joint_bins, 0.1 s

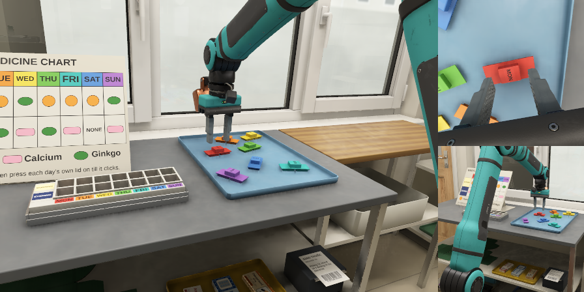R joints 7 22 93 0 65 -9, 839 -99 54, 0 1 -100, -2 100 1, 44. Camera 109 324 331, 81 -48 -34, -49 -87 5

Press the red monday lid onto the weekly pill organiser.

128 128 129 127 127 130 101
